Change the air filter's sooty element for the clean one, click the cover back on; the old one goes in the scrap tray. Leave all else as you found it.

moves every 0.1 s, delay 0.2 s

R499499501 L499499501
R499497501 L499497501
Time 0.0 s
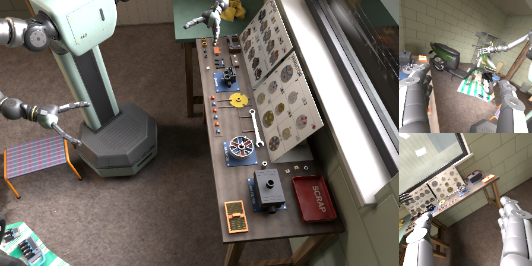C554 R390736429596529494483539409126t500425645i523574647m500574647r477574647e279660466 L503732556458507410411480540126t500576645i523426647m500426647r477426647e467736664

R499492500e500493499 L499492501e500492500
R499485500e500486498 L499485500e500484500
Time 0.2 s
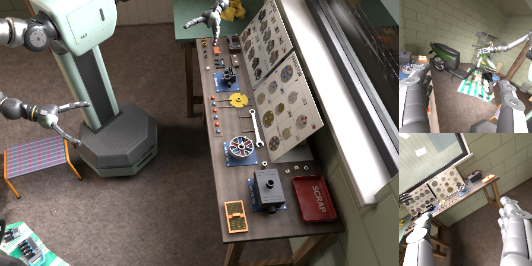C554 R390735430595529494483539409126t500425645i523574647m500574647r477574647e279659466 L503731556458507410411479540126t500576645i523426647m500426647r477426647e467736664

R499479501e500480499 L499479500e501479500
R499474501e500477502 L498474501e501479499
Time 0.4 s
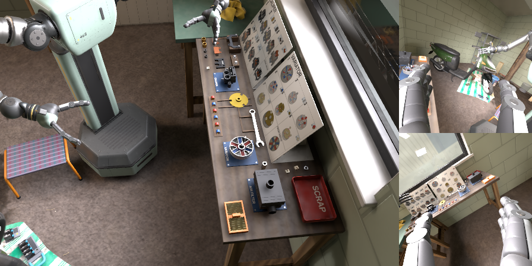C554 R391733429596529494483539409126t500425645i523574647m500574647r477574647e279658466 L503729556458507410411479540126t500576645i523426647m500426647r477426647e467735664

R499474501e500477502 L499474501e501478499
R499477501e500479500 L499477501e501478500
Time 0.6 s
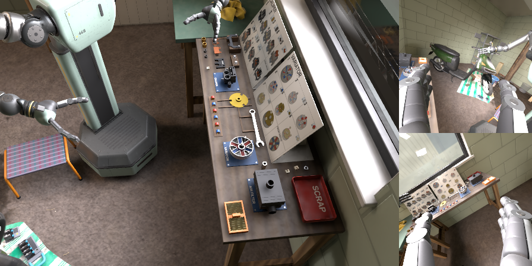C554 R390728430596529494483539409126t500425645i523574647m500574647r477574647e279654466 L503724556458507410411479540126t500576645i523426647m500426647r477426647e467731664

R499480500e500481499 L499479501e500479500
R499480500e500481498 L499480500e500480500
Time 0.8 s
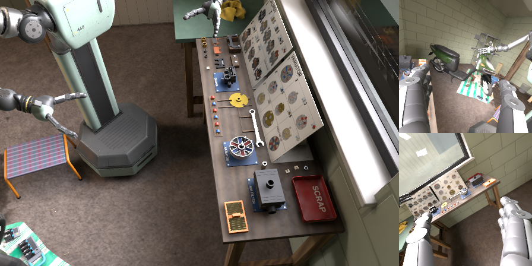C554 R390722430595529494483538409126t500425645i523574647m500574647r477574647e279648467 L503718556458507410411479540126t500576645i523426647m500426647r477426647e467726664

R499480500e501481499 L499479500e500480500
R499481501e501481499 L499480501e500480500
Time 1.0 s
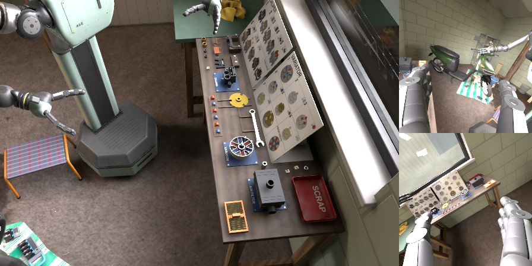C554 R391718430595529494483538409126t500425645i523574647m500574647r477574647e279643467 L503714556458507410411479540126t500576645i523426647m500426647r477426647e467721664

R499480501e500481499 L499480501e500481500
R499479501e500481499 L499480501e500480499
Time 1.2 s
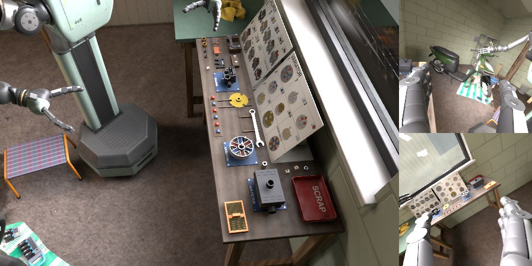C554 R391714429595529494483539409126t500425645i523574647m500574647r477574647e279639467 L503709556458507410411479540126t500576645i523426647m500426647r477426647e467717664

R499482500e500482497 L499482501e500480500
R498489500e500487495 L499488500e500483500
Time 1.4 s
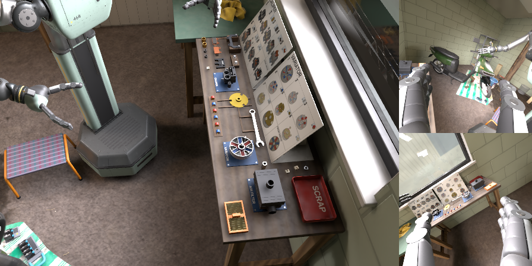C554 R391709430595529494483539409126t500425645i523574647m500574647r477574647e279635467 L503705556458507410411479540126t500576645i523426647m500426647r477426647e467713664

R498495500 L498495500
hold
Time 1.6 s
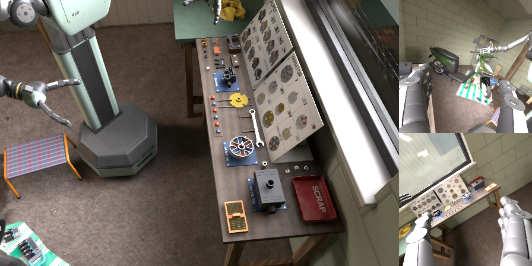C554 R391706429595529494483538409126t500425645i523574647m500574647r477574647e279631466 L503702556458507410411480540126t500576645i523426647m500426647r477426647e467708664

R500499501 L499499501
hold
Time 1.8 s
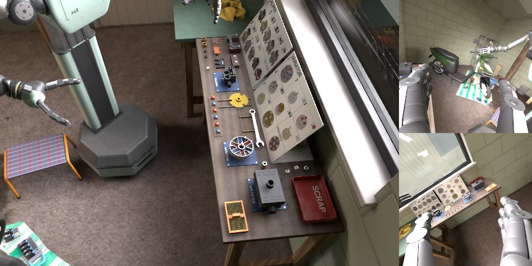C554 R390705429595529494483539409126t500425645i523574647m500574647r477574647e279629465 L502701556458507410411479540126t500576645i523426647m500426647r477426647e467706664

hold
B501500501
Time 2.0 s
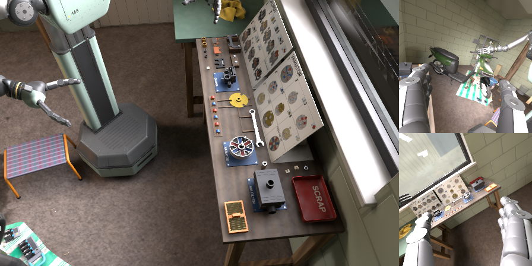C554 R391705429595529494483539409126t500425645i523574647m500574647r477574647e279629466 L503701556458507410411479540126t500576645i523426647m500426647r477426647e467706664

B507499504
B519497511
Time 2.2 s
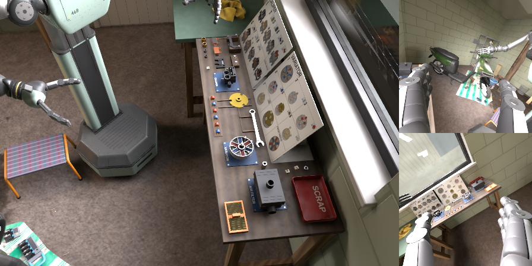C554 R391705429595529494483539409126t500425645i523574647m500574647r477574647e279629466 L503701556458507410411479540126t500576645i523426647m500426647r477426647e467706664

B532495519
B542494525
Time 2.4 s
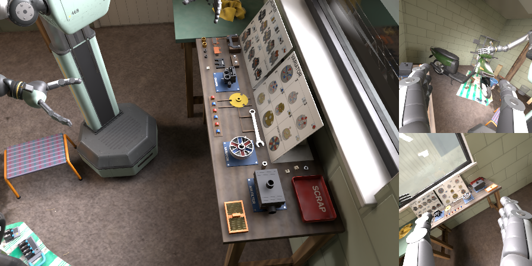C554 R392705429596529495484538409126t500425645i523574647m500574647r477574647e281629464 L503701557458507409410480540126t500576645i523426647m500426647r477426647e467706664

B549493529
B554492531
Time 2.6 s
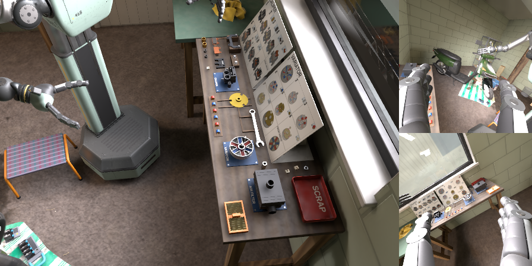C554 R402704424596529498487538409126t500425645i523574647m500574647r477574647e288629457 L509701556462507408409480536126t500576645i523426647m500426647r477426647e469706662

B555492532
B552493531
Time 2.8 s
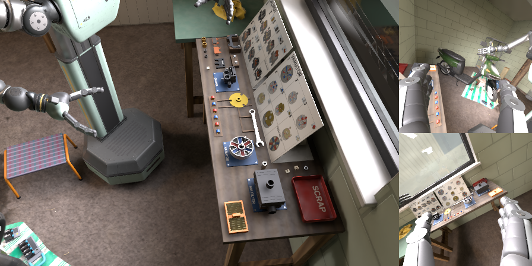C554 R418705417596529503491539408126t500425645i523574647m500574647r477574647e300629446 L518701553466507406408479532126t500576645i523426647m500426647r477426647e472706659

B547494529
B539494524
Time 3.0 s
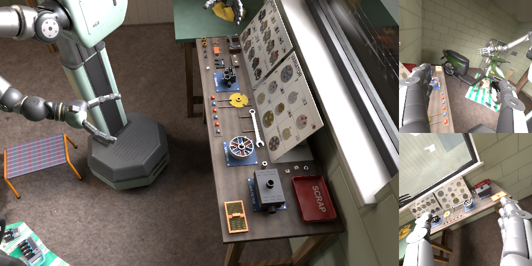C554 R434706410595529508495539408126t500425645i523574647m500574647r477574647e315629434 L527701551470507405406479528126t500576645i523426647m500426647r477426647e476706655

B529495518
B518497511
